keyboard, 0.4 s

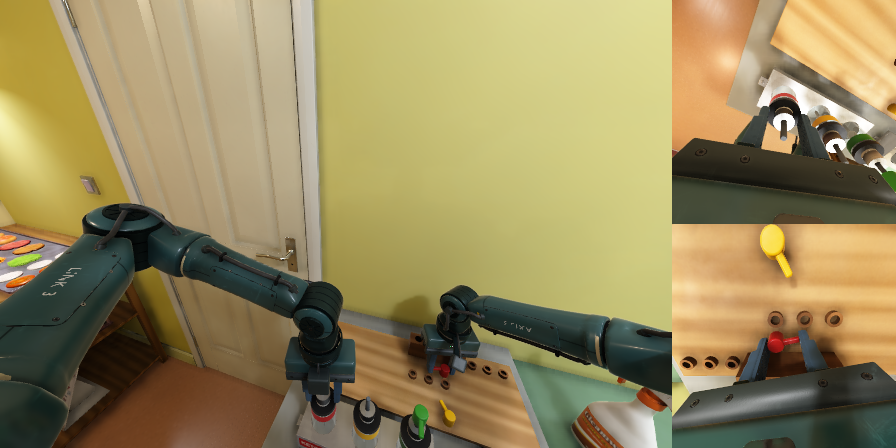R 261 558 356, 0 100 -1, -100 0 10, 41. L -24 457 245, 0 100 1, 100 0 -5, 40. Base. Camera 588, 0 42 91, 100 0 0

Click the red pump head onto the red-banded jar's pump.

R> a6 r11 s3 x12 L> a10 r53 w5
